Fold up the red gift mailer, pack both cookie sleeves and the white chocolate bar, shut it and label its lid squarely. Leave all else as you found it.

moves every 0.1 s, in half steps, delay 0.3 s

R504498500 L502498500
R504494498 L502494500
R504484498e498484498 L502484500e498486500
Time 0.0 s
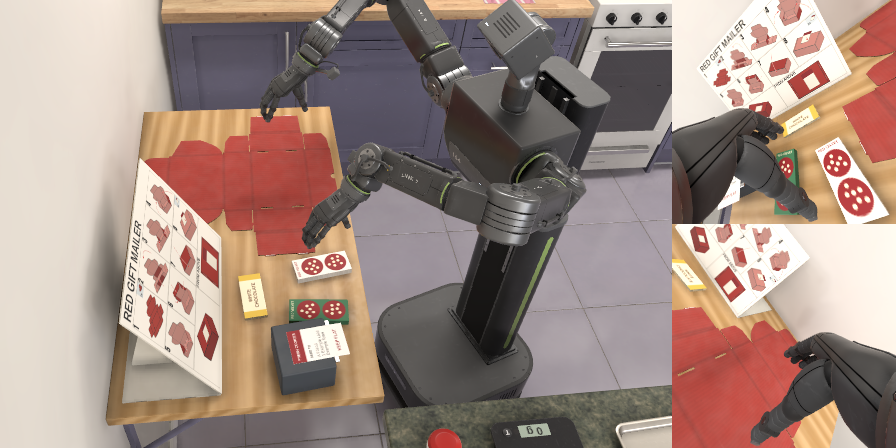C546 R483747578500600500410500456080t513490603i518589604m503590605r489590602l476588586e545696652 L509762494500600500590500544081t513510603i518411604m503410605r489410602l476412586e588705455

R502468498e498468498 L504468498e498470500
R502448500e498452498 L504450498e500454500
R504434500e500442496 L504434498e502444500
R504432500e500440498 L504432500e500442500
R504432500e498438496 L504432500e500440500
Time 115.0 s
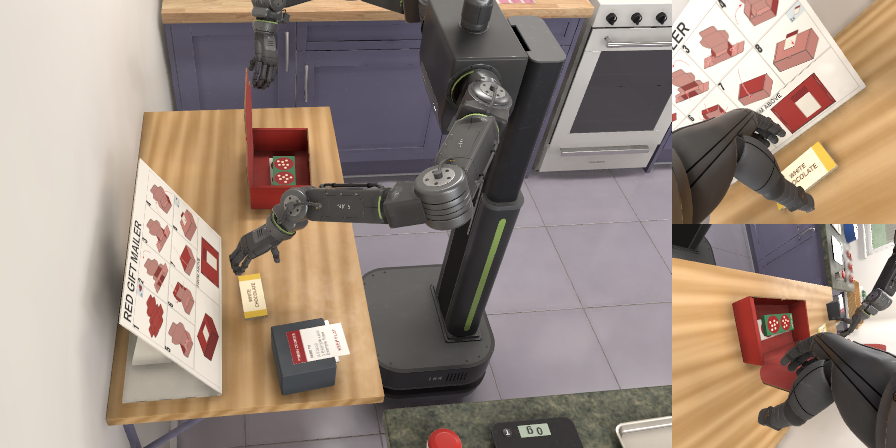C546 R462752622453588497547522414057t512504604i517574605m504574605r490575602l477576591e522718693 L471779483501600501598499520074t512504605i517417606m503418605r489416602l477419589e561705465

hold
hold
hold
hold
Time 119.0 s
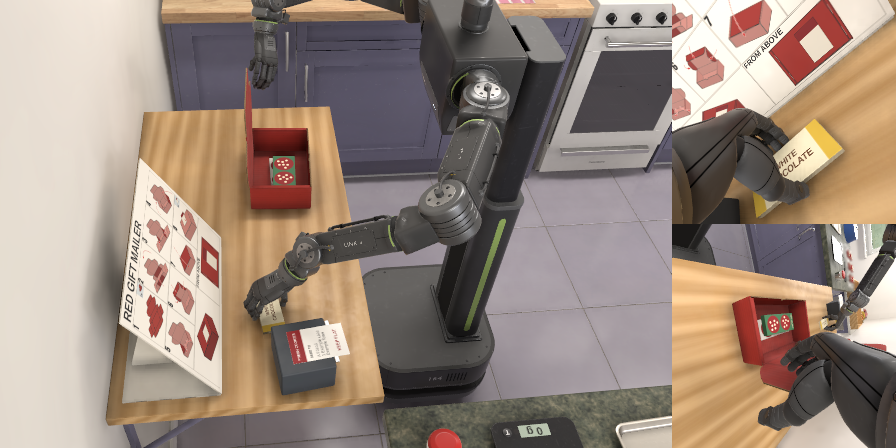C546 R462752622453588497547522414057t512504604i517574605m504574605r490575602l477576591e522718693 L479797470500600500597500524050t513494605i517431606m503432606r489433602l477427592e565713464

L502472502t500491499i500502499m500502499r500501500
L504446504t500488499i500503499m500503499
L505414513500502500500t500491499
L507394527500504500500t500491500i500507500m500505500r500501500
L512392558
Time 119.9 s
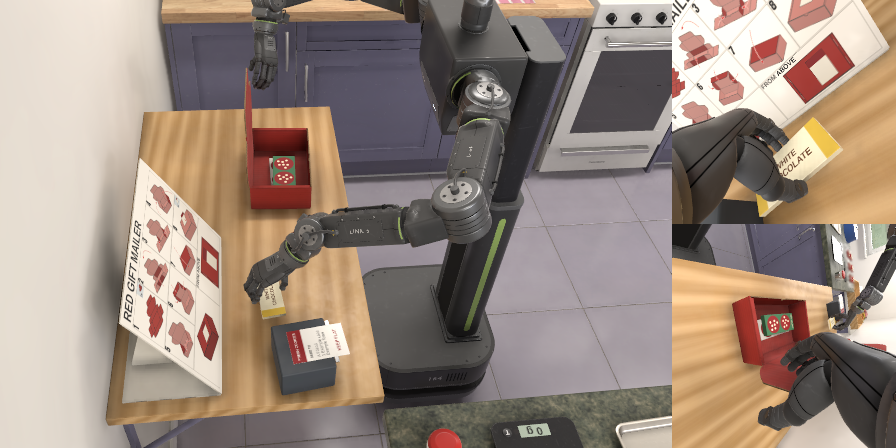C546 R462752622453588497547522414057t512504604i517574605m504574605r490575602l477576591e522718693 L479783473500600500597500523046t513492604i517433606m503433606r489434602l477426592e570709462

L525478645
L524482647500506500500e439488522
L522482647
L518484649500506500500
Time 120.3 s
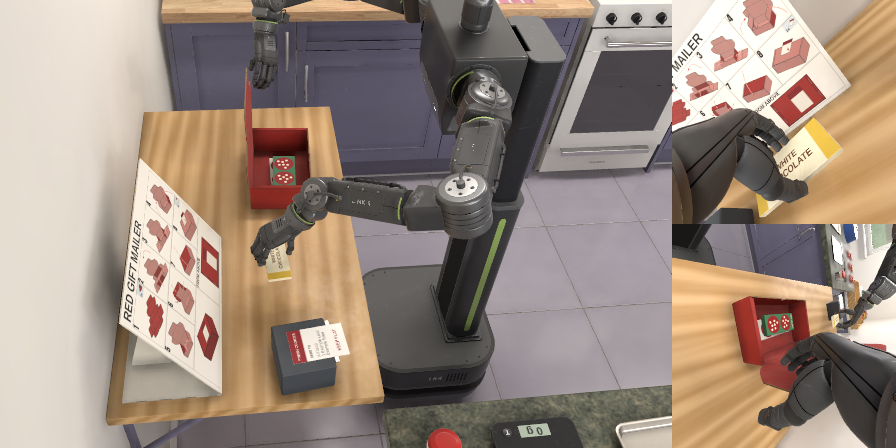C546 R462752622453588497547522414057t512504604i517574605m504574605r490575602l477576591e522718693 L482774491500600500598501520046t513492605i518433606m503433606r489434602l477426592e569707462

L514486648502506498500
L510488648502506498500e400490556
L506488648502506500500e392488571
L502490649500506500500
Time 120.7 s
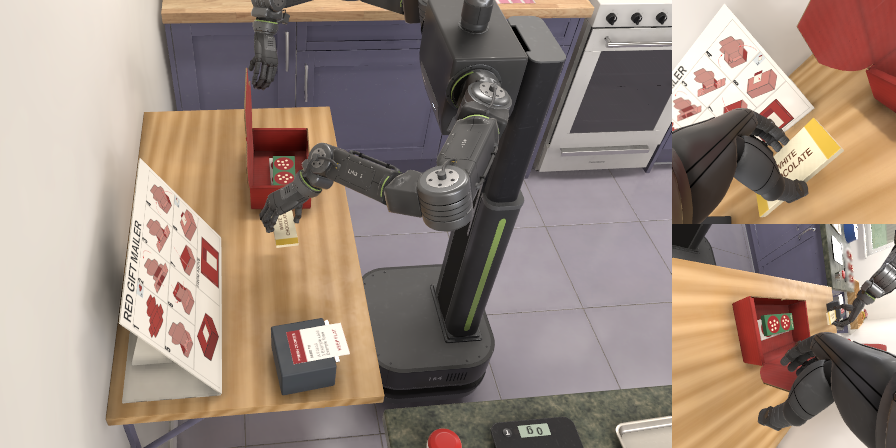C546 R462752622453588497547522414057t512504604i517574605m504574605r490575602l477576591e522718693 L485771513499600499598501518046t513492605i518433606m503433606r489434602l477426592e560705466

L498492649500506500500t501490499m500503499r500501500e387480597
L496494648500506500500e392474607
L494494648502506500500e398454624
L492496648e407442637
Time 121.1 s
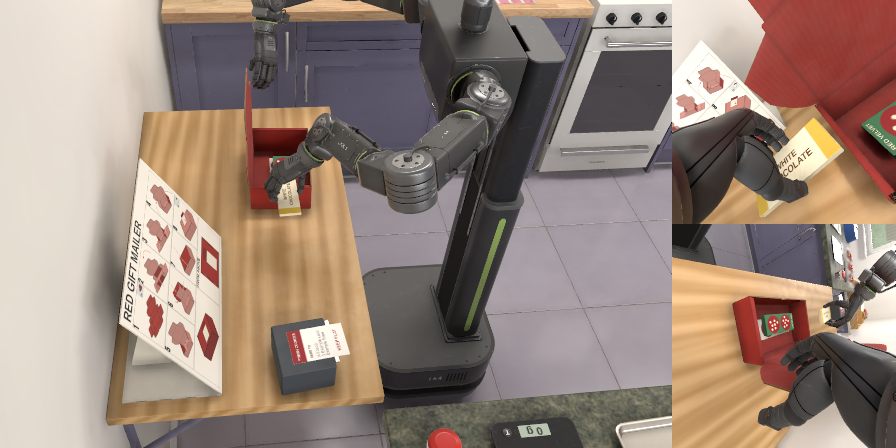C546 R462752622453588497547522414057t512504604i517574605m504574605r490575602l477576591e522718693 L485769536500600500599500515046t513492605i518433606m503433606r489434602l477426592e544704475

L491502644500506500500e419454640
L490528630500506500500e432490627
L490556610500506500500e446528609
L490582573502506500500e462554576
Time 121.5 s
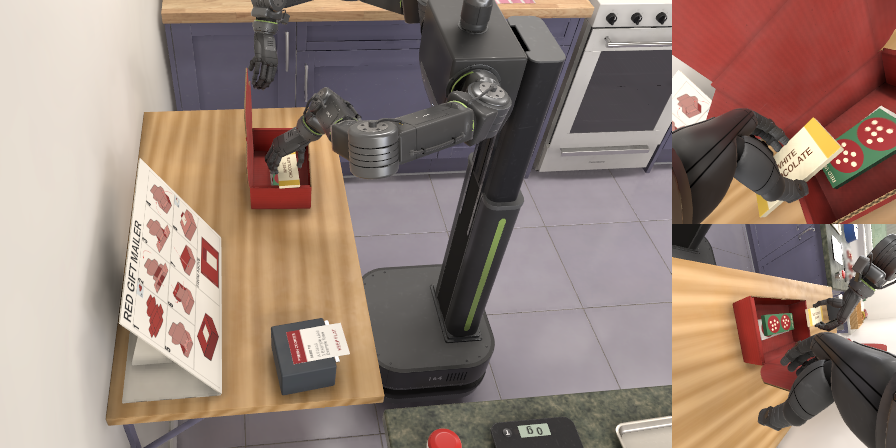C546 R462752622453588497547522414057t512504604i517574605m504574605r490575602l477576591e522718693 L484769558500600500599500512046t513492604i518433606m503433605r489435602l477426592e528698492

L492592539
L495584513502504502500
L498568502
L500544498
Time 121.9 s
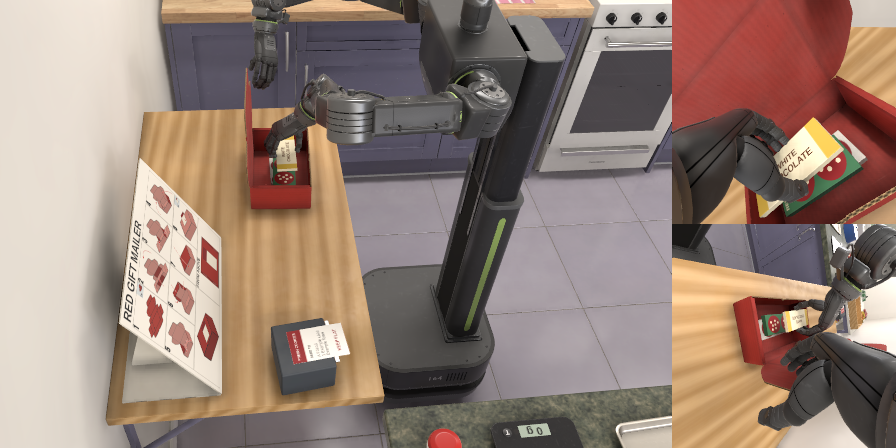C546 R462752623453588497547522414057t512504604i517574605m504574605r490575602l477576591e522718693 L482775577501600499600499509046t513492604i518433606m503433605r489435602l477426592e518699511

L500522498
hold
hold
hold
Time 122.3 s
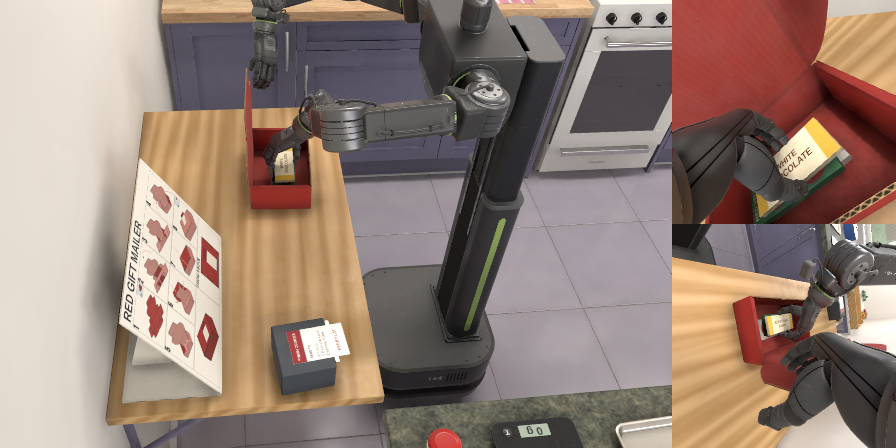C546 R462752622453588497547522414057t512504604i517574605m504574605r490575602l477576591e522718693 L481787579500600500600500507046t513492604i518433606m503433605r489435602l477426592e517707514

hold
hold
hold
L503500494
hold
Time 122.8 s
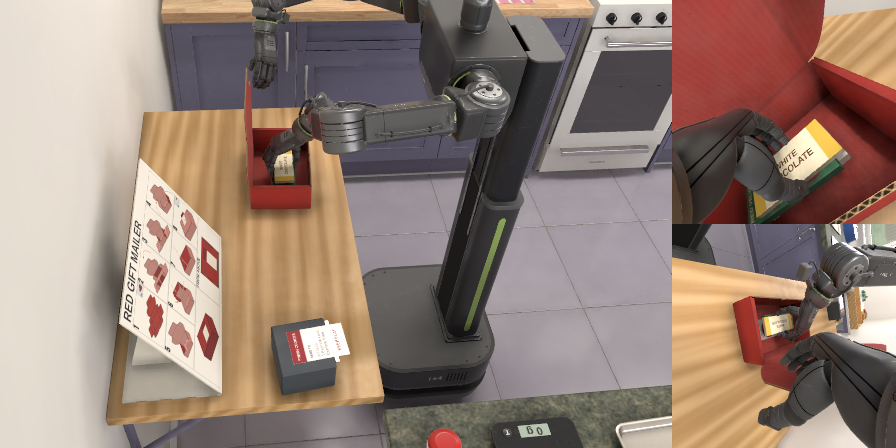C546 R462752623453588497547522414057t512504604i517574605m504574605r490575602l477576591e522718693 L481788579500600500600500507046t513492604i518433606m503433605r489435602l477426592e517708514

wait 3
L502498498t500493500i500504500r500501500l500499500
L504494498500504500500t500498500i500502500m500501500
L506478499496516502500t500501500i500499500m500499500r500499500
L510458499492530503500t500501500m500498500r500498500l500499500e505458488
L512444497489542505500t500501500i500498500m500498500r500497500l500498499e510442481
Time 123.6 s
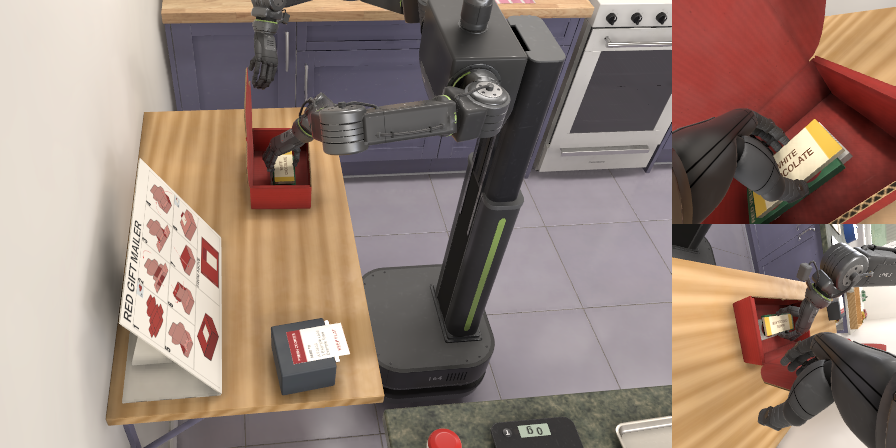C546 R462752623453588497547522414057t512504604i517574605m504574605r490575602l477576591e522718693 L481788578500600500600500507046t513492604i518433606m503433605r489435602l477426592e517708514

L515438496487548505500t500502500i500497500m500497500r500496500l500498499
L515438492487552505500t500503500i500494500m500494500r500492500l500496498
L514438485487552505500
L513442475487552505500t499501500l499497499
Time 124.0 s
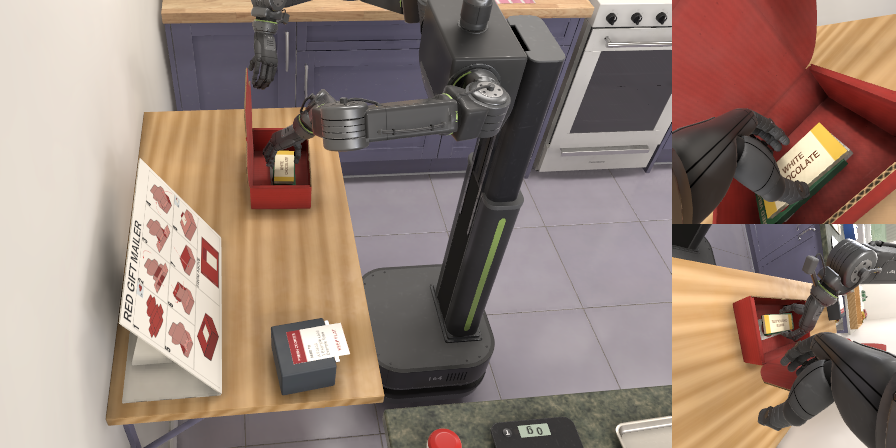C546 R462752622453588497547522414057t512504604i517574605m504574605r490575602l477576591e522718693 L482784578498600497600502495049t513494604i518432606m503432605r489433602l477425592e517703512

L512448467487552505500l499499500
L510452459485552504500l499500500e537442452
L509456451485554504500
L508460445485554504500e547462439
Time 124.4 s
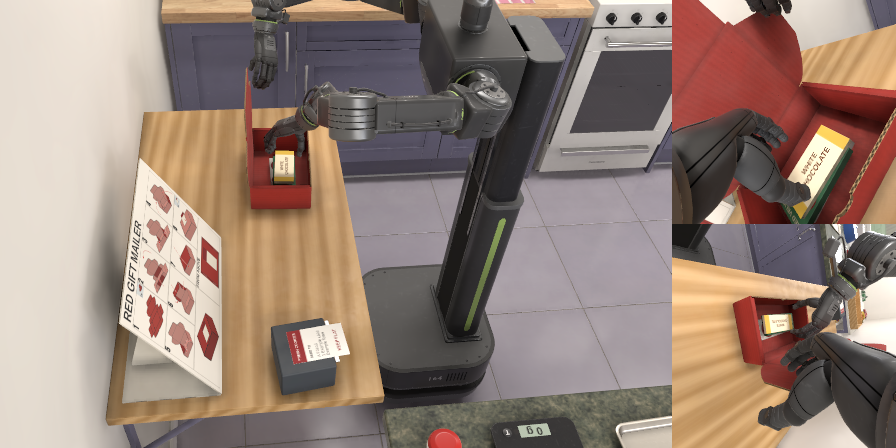C546 R462752623453588497547522414057t512504604i517574605m504574605r490575602l477576591e522718693 L483774576494599491595503468057t513496604i518426606m503426605r489426602l478424591e521694507

L507462438487552505500e552482425
L507464432487552505500e557498420
L505466430487552505500e559504420
L505466430487552507500e560508426
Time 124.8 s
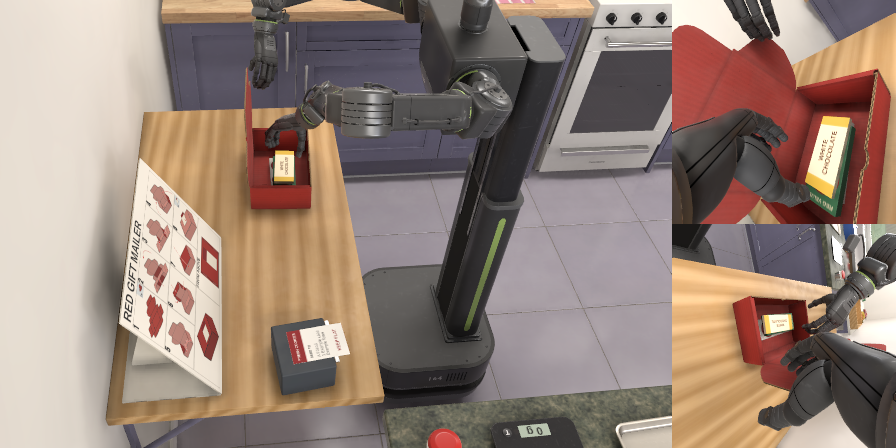C546 R462752622453588497547522414057t512504604i517574605m504574605r490575602l477576591e522718693 L484768570488598486582502443057t512496604i518426606m503426605r489425602l477424591e527686499

L505468432487554507500e560510432
L503470436487554507500e555516441
L498470439485554504500e548520449
L494474445485554504500e538520460
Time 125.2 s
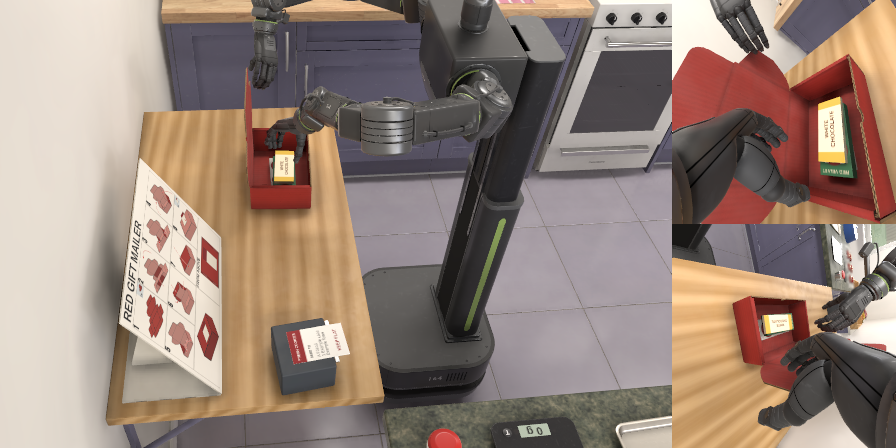C546 R462752622453588497547522414057t512504604i517574605m504574605r490575602l477576591e522718693 L485762559482597484564499423057t512496604i518426606m503426605r489425602l477424591e535686487

L491476451485554504500e527516473
L487480456487554507500e518514482
L482482460487554507500
L478484465487554507500
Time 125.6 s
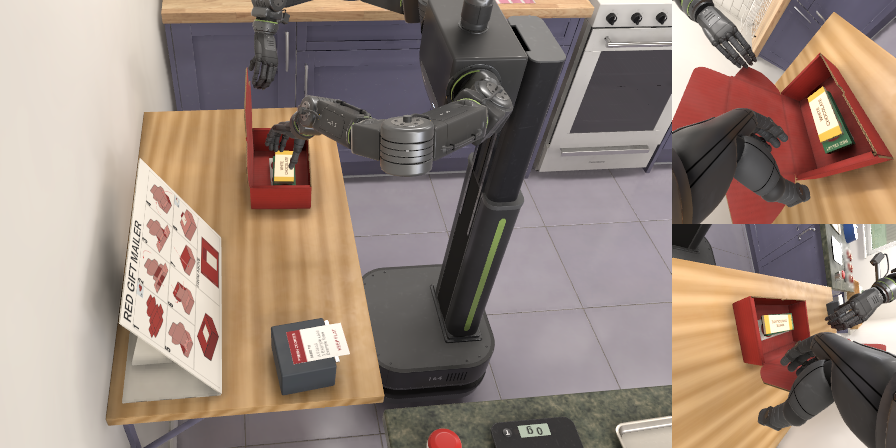C546 R462752622453588497547522414057t512504604i517574605m504574605r490575602l477576591e522718693 L484758550475595483540494409057t512496604i518426606m503426605r489425602l477424591e544689478

L475486469485554504500
R501500492504494500500 L473486475485554504500
R498500484506488501500e480490480 L470488477485554504500
R496500477508484501500e475488473 L466490480487554507500
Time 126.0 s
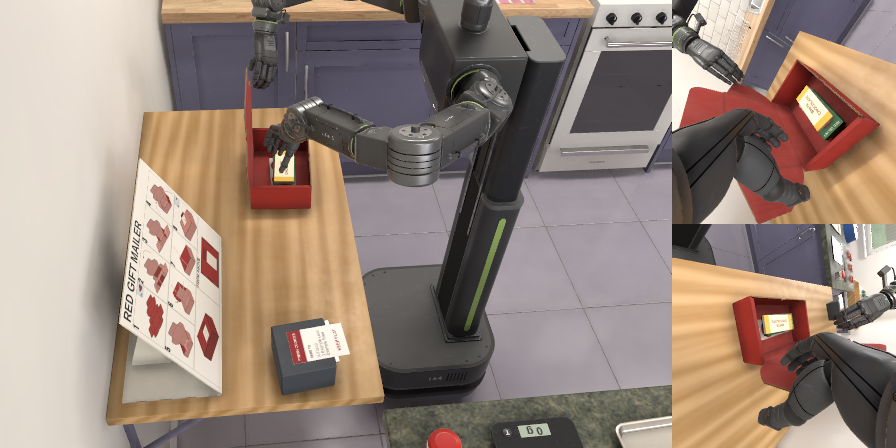C546 R462752622453588497547522414057t512504604i517574605m504574605r490575602l477576591e522718693 L481755543467593484514488402057t512496604i518426606m503426605r489425602l477424591e546691476

R495498475510482501500e473482471 L464492482487554507500
R495498475510482501500e473484469 L461494486487554507500
R495498473510480501500e471480467 L459494488485552506500
R495500475510480499500e473480467 L457494489485552506500
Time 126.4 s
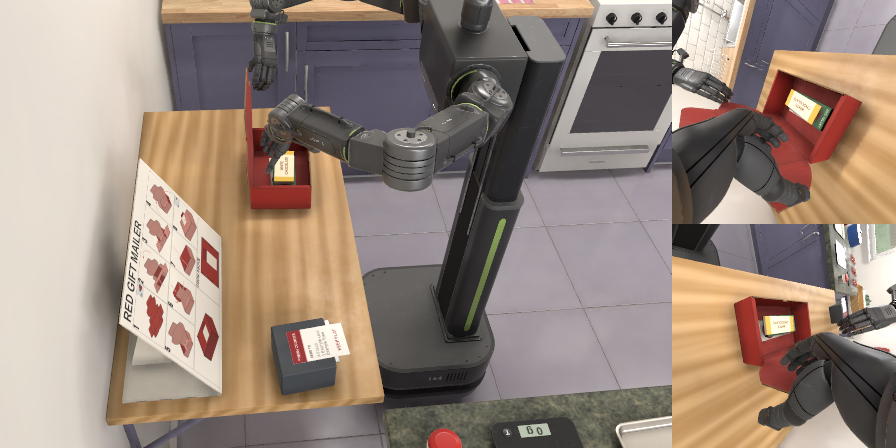C546 R462752621453588497551524417057t512504604i517574605m504574605r490575602l477576591e520717691 L476753540461591488486481403057t512496604i518426606m503426605r489425602l477424591e544694477

R495498475510480501500e473478467 L459496492487550505500
R496498481 L468496495492538503500
hold
hold
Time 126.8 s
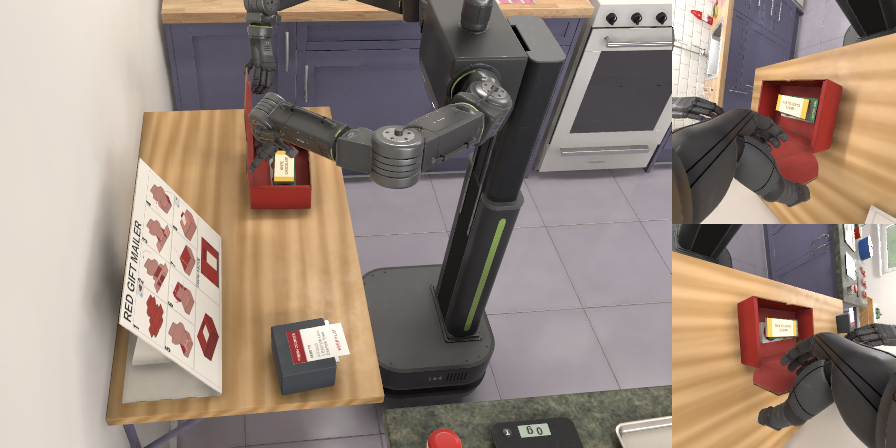C546 R461753617453588497558529424057t512504604i517574605m504574605r490575602l477576591e516714687 L470753537456589493461474412057t512496604i518426606m503426605r489425602l477424591e539696481

hold
hold
R504498500
L502500500
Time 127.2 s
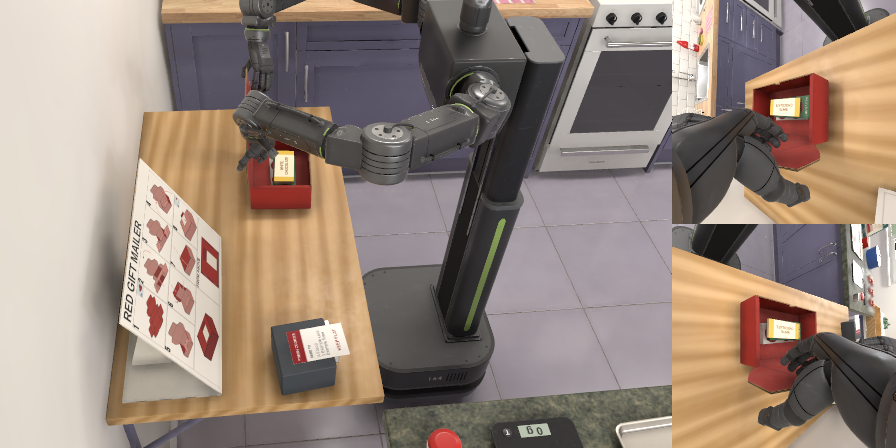C546 R460753614453588497563531428057t512504604i517574605m504574605r490575602l477576591e514712684 L465752537454589497447470420057t512496604i518426606m503426605r489425602l477424591e535697484

hold
hold
L504500502
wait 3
R502526478e490496485 L499526524498500502500
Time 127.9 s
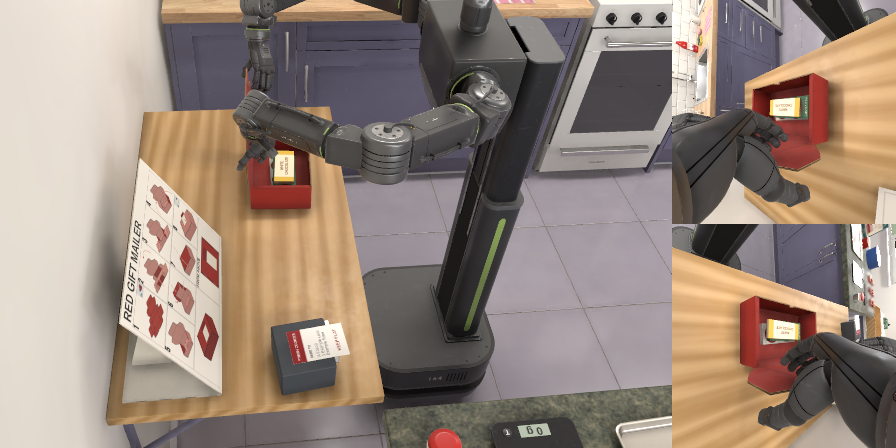C546 R460752614453588497563531428057t512504604i517574605m504574605r490575602l477576591e514712684 L465752537454589497447470421057t512496604i518426606m503426605r489425602l477424591e535697485

R506546458498502500500e483502474 L500546542500498502500
R511546455492512499500 L505546547506486503500
R516528465486526499500 L512528537514474503500
R520508478480538498500 L518508524520462502500
R526496487476544497500l499501500 L522496516524458503500
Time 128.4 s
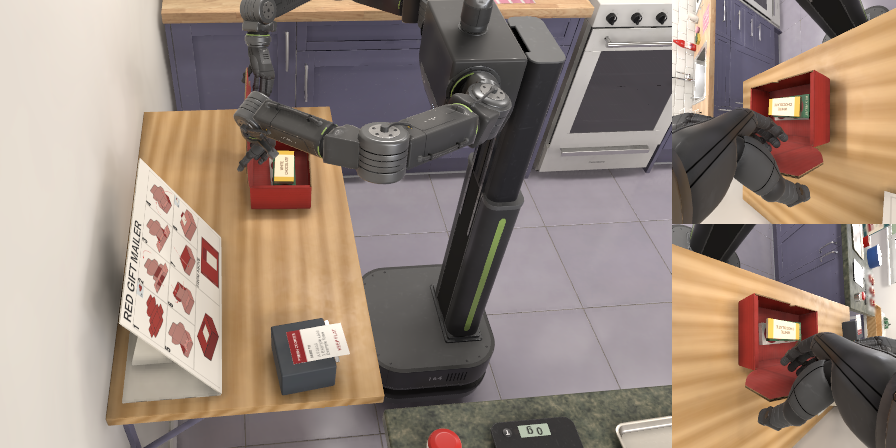C546 R460756611453588497562531428057t512504604i517574605m504574605r490575602l477576591e513712683 L465756541453588497448469420057t512496604i518426606m503426605r489425602l477424591e533698486

R525492489476544499500 L522492516524456503500t501498500
R522492486476544499500t501502500l498499500 L520492516524456503500t501495501m500501500r500504500l499505501e527494475
R520492484476544499500t501503500l498498501 L518492518524456501500t501490501i500502500m500502500r500505500e524490478
R520492484476544497500l497498501 L518492518524456501500t501489501m500503500e522486482
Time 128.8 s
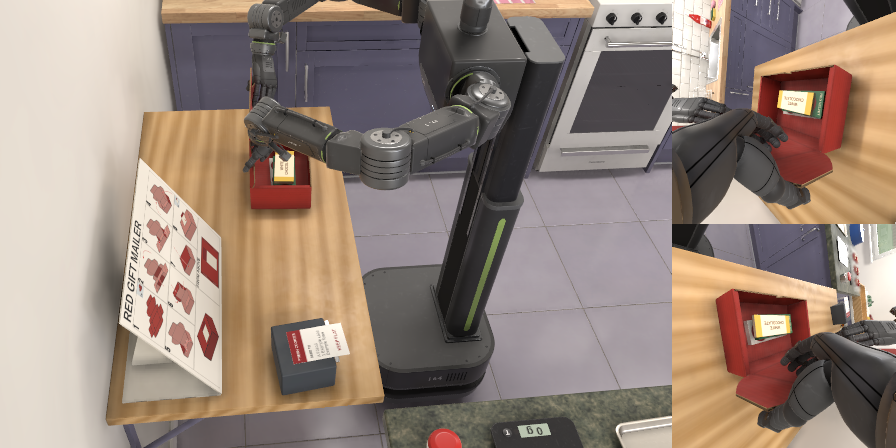C546 R463758607453588497548523415059t512502604i517574605m504574605r490575602l478577591e515713685 L467758545453588496464477410059t512498604i518426606m503426605r489425602l478423591e535700484

R520492484476542497500t501504500l497497501 L516492520524458501500t501490500i500502500
R518492482478538498500t501504501l497498501 L514494522522460502500i500502500r500502500l498502500
R516494482480536500500 L512494521520462502500t501497500i500501500l499502500
R514494479480536500500t502503501l496500500 L512494521520464502500t501500500i500499500
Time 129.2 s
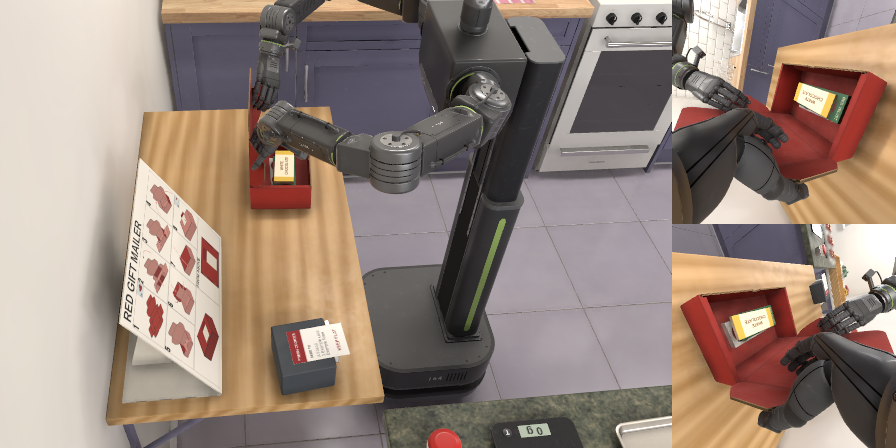C546 R465757605453588497527511404059t512503604i517574605m504574605r490575602l478576591e518714689 L470757547453588496486488402052t512492605i518428606m503428605r489430602l478428592e539698480

R512494477482534500500l496501500 L512494523518466502500t501502500
R513494475482532500500 L511494527518468502500t501502500i500498500
R513494473482532500500 L511494529516470502500t501502500m500499500l498500500
R513494471482530498500t503501500l496503499 L511494531516470502500
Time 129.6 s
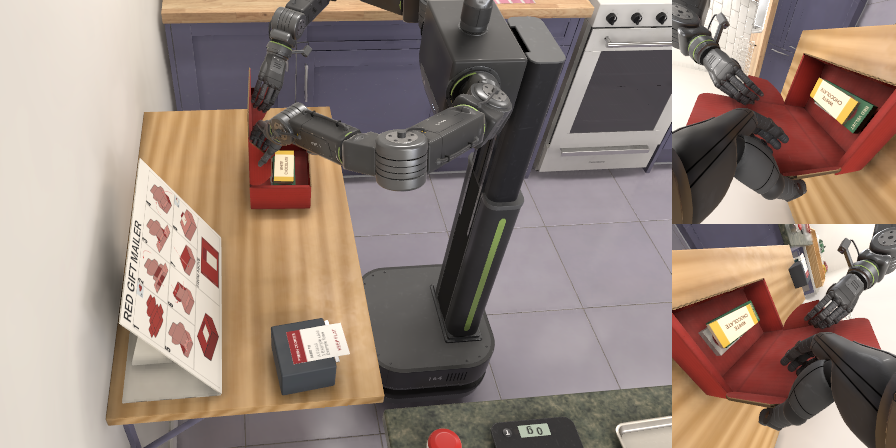C546 R468757603453588497508501400057t512505605i517574605m504574605r490575602l478574592e520715691 L471757550453588496506499400049t512490605i518428606m503429605r489431602l479430592e541696479

R512494463482532498500 L510494539518470500500i500499500
R511494455484532498500l497503499 L507494545518470500500t501500500
R509496457 L505494545e478520514
R508496463494512501500 L502496536506488501500
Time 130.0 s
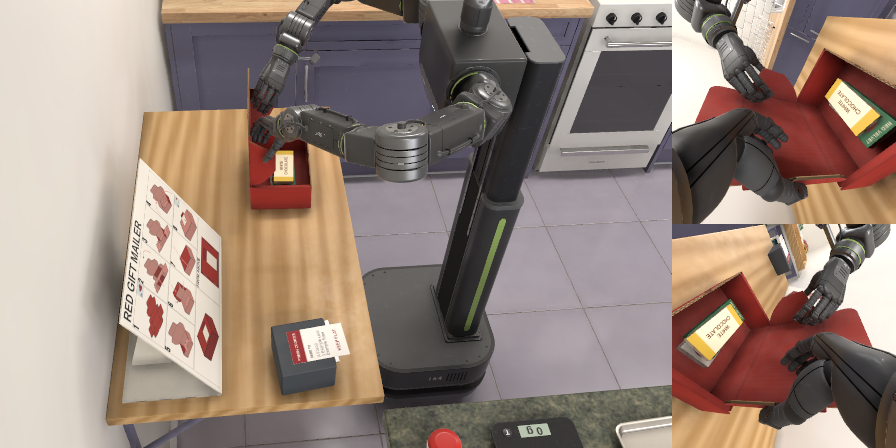C546 R469756599453588497492492401056t513505605i517574605m504574605r490575602l477575592e520716691 L472756554453588496522507403054t511494604i518427606m503428605r489432602l478430592e541692480

Rl498503499 Lt502499500m500498500r500494500l500496500
R505498488500500500500 Ll500494500
Lt503498501
hold
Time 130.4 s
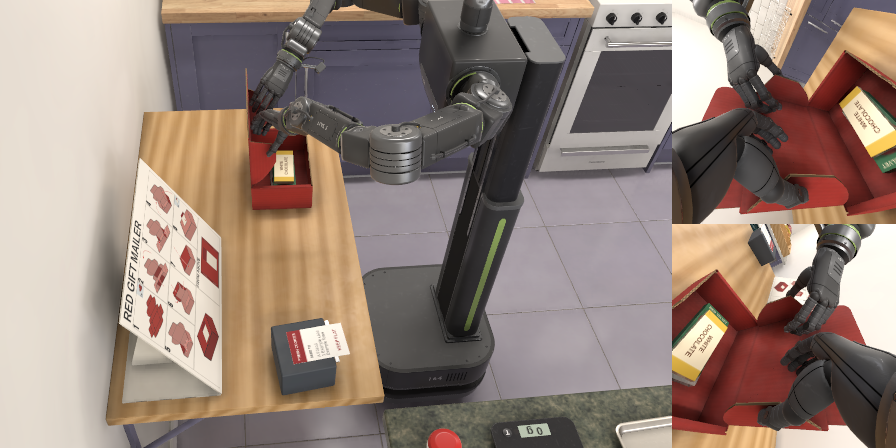C546 R470755592453588497481487403058t513504605i517574605m504574605r490575602l475576591e517719688 L473755560454589496532513406057t511497604i518426606m503428605r489431602l477430592e539695481

Rt501503500l500500499 Lt503496501
Rl501500500 Lt503495500
R504494500t501500500i500503500m500503500r500503500l502502499 L504496500t503500500i500494499m500495500r500494500l500495498
R513468507t501493500i500509500m500509500r500509500l502504498 L510476497t502507500i500489499m500489500r500490500l500493497
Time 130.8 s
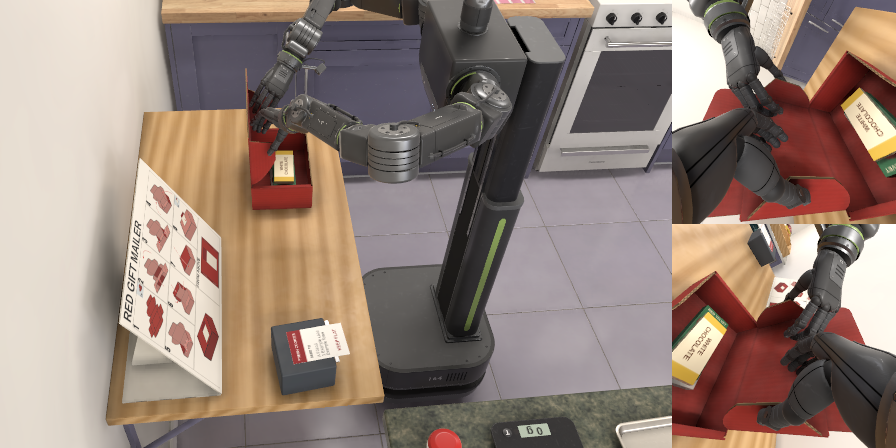C546 R470755592453588497481487403058t513504605i517574605m504574605r490575602l474578591e517719687 L473755561454588496532513406060t512499605i518426606m503426605r489426602l477424591e538695482

R525434515t500486499i500511500m500514500r500511500l501508496 L521452492t502514499i500489500m500485500r500489500l499489495
R531402513497510494500t500485497i500509499m500512500r500512500l500509495 L530432485502500500500t501513498i500493500
R531386507496520483500t500489497i500506499 L535424476506500497500t500509497i500495499r500494500
R523390496495530475500t500495498 L530430463513498491500r500496500
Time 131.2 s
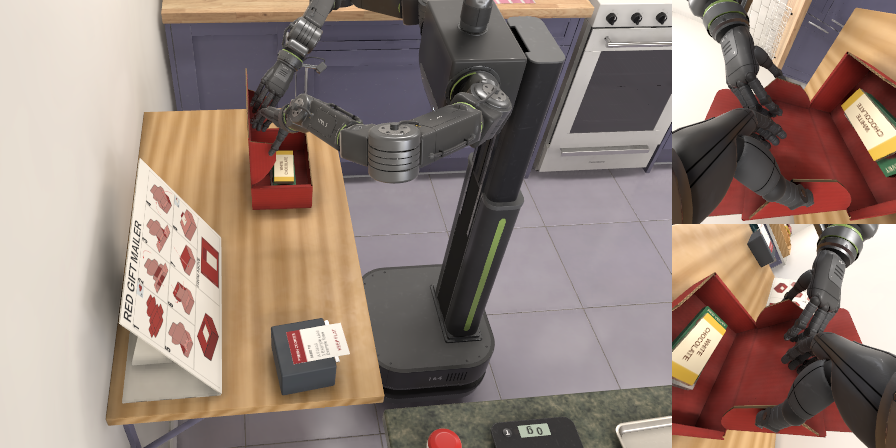C546 R471754592454588497481487403068t514499605i517580606m503580605r490581602l477579590e517719687 L473754561454588496532513406072t514503604i518418605m503419606r489418602l477419589e538694482

R512406485493536469500t499500500 L523440454520496484500t499500500r500497500
R500422478493540467500t499503501 L516456447524496480500t498497501
R493434473491542467500 L512468447526496479500
R485440468491544467500e468454444 L508476447529496477500
